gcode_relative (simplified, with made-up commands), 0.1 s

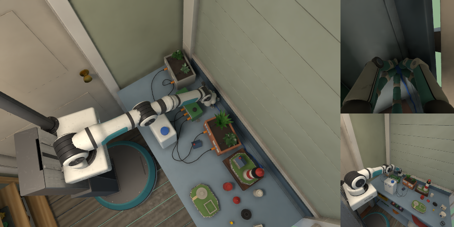R 841 177 21, 36 9 -93, 49 -86 11, 20, tips 0 -18 146, 17 -4 146, 12 14 146, -11 14 146, -9 -3 146. Base. Camera 445 -303 1474, 7 32 -95, 95 -32 -4

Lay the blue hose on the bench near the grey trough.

G91 G1 X-0.7 Y0.6 Z6.8 A0.3 B-0.9 C0.0 S5.1
M100 (index) 0.3 -1.6 0.8
